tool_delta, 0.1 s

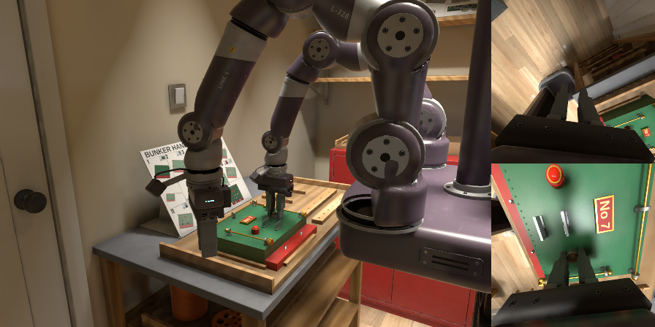R 80 408 1011, 0 100 0, -84 0 54, 20. L -80 313 617, 0 100 0, -29 0 96, 22. Base. Camera 494, -1 24 97, 100 3 0

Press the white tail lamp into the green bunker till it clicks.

R500499511500500500480 L500500500500500500500 B500500500
